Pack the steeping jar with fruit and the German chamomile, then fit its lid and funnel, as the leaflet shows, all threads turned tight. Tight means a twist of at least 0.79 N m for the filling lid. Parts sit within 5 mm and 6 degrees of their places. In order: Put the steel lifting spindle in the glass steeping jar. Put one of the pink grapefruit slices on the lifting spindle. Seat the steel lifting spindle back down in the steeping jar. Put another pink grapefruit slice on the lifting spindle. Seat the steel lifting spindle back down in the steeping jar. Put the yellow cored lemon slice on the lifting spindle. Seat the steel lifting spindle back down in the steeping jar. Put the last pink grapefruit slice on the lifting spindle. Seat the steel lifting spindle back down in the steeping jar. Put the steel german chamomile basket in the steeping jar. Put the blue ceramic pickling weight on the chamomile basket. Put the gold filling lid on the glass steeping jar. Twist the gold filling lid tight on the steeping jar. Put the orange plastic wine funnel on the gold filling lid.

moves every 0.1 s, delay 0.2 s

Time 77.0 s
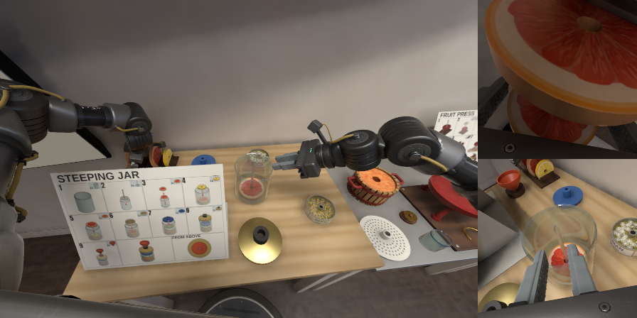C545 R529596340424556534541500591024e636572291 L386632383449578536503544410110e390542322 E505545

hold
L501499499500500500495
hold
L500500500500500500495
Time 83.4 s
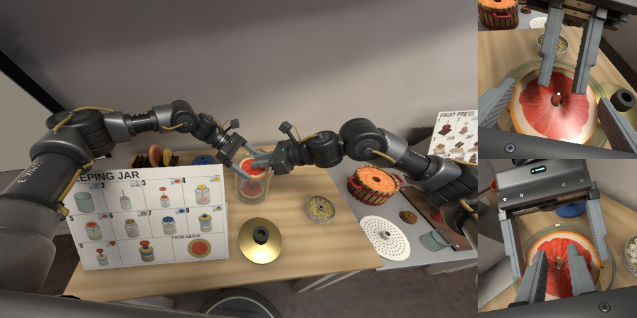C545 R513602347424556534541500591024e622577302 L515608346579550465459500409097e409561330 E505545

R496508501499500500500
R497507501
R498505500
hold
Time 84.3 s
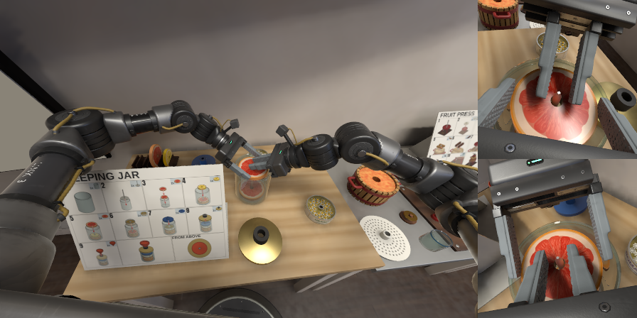C545 R512605348424556533541501591023e621579302 L515608347579550465459500409097e409561330 E505545

hold
hold
hold
R500494500
R500485500
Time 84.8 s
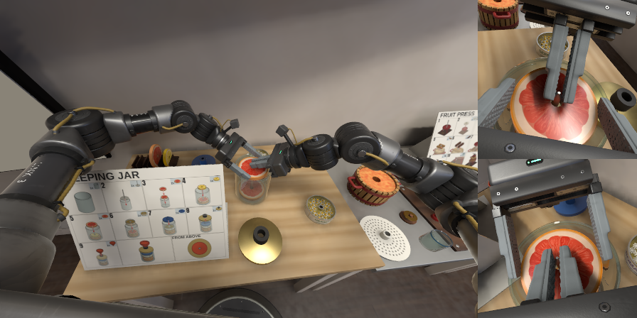C545 R512605348424556533541501591008e621579302 L515608347579550465459500409097e409561330 E505545

R499472500e501478506 L500498500
R499462499 L500495499
R500455499 L500493499
R500452499 L500493499
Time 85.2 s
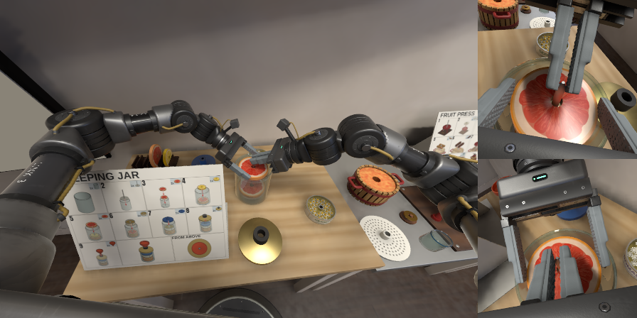C545 R512595348424556533541501591008e621572304 L515607346579550464459500409097e409561330 E505545

R500457500 L500494500
R500464500
R500473500
R500480500
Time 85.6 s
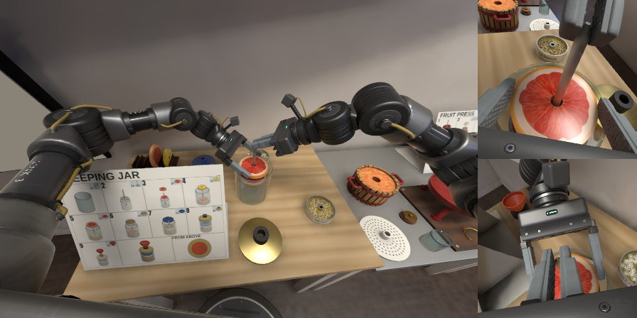C545 R512581348424556533541501591008e620561307 L515605347579550465459500409097e409559330 E505545

R500487499
R500494499
hold
hold
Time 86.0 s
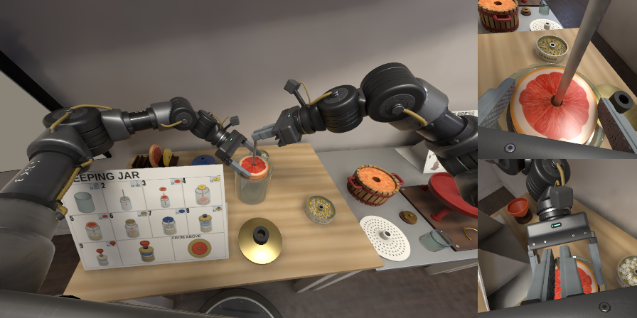C545 R512575348424556533541501591008e620557307 L515605347579550465459500409097e409560330 E505545

hold
L500500499500500500513
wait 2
L500499500
R500504500 L497497501
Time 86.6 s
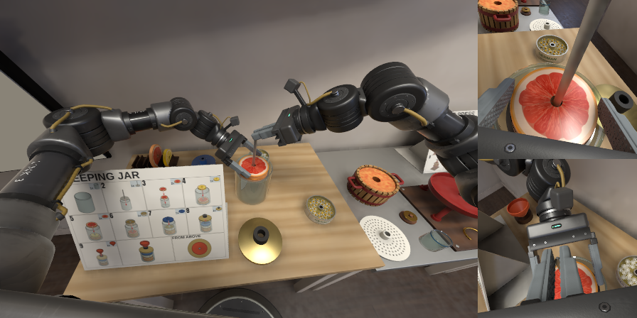C545 R512575348424556533541501591008e620557307 L515606346579550465459500409110e409560330 E505545

R500515500 L492492504
R500529500 L487489506
R500540500 L485487507
R501545500 L484486506
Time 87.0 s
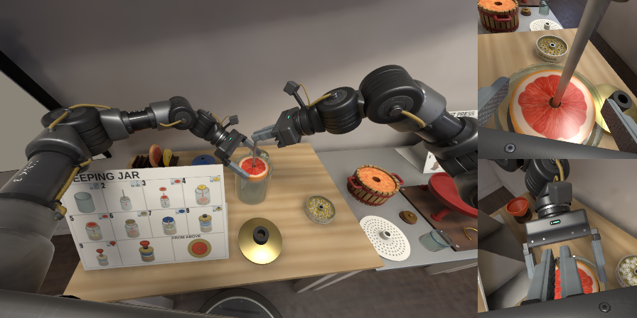C545 R512581348424556534541501591008e620561307 L513603348579550465459500409110e407558330 E505545

R501547499 L484486507
R501541499 L485486506
R500531499 L486487506
R500521500 L489490504
